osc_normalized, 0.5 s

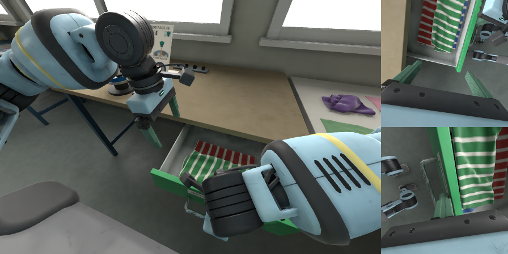R 352 -7 749, 22 0 -98, 98 -1 22, 0. L 447 173 912, 5 -17 -98, -100 0 -6, 108. Base. Head 20 45. Camera 234 27 1161, 67 24 -71, 34 -94 0

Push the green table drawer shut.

[0.320, -0.003, -0.004, -0.005, -0.231, 0.004, 0.97, 0.000, 0.000, 0.000, 0.000, 0.000, 0.000, -0.96, 0.000, 0.000, 0.000, 0.000, 0.000]
